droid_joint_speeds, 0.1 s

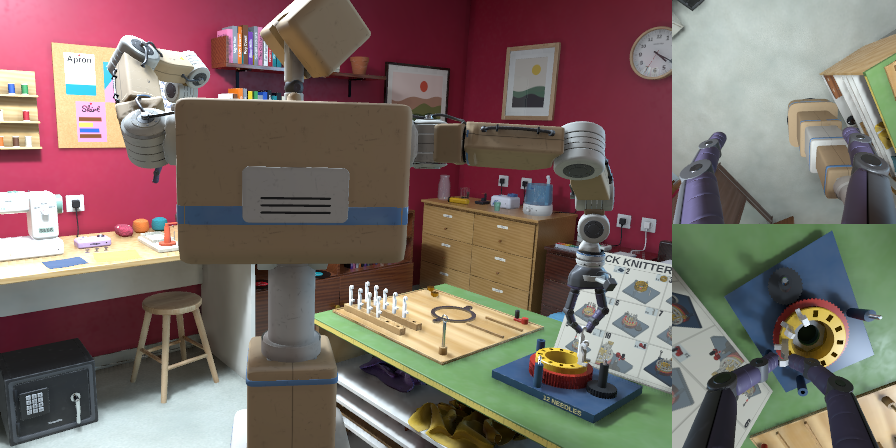R joints 85 118 -118 86 -58 4 -32, 25 -677 920, -1 -1 -100, -1 100 -1, 7, tips 0 -13 146, 0 11 146. L joints 129 20 -125 72 -83 40 -137, 453 279 1206, 0 0 -100, 0 -100 0, 126, tips 0 75 146, 0 -74 147. Torso joints 618. Base. Camera -1109 48 1380, 97 -12 -19, -12 -99 2

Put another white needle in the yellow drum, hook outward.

[0.03, -0.02, -0.11, -0.01, 0.08, 0.00, 0.01, 1.00, 0.000, 0.000, 0.000, 0.000, 0.000, 0.000, 0.00, 0.00, 0.00, 0.00, 0.00, 0.00, 0.00, 0.00, 0.000, 0.000, 0.000, 0.000, 0.000, 0.000, 0.000, 0.000, 0.000, 0.00]
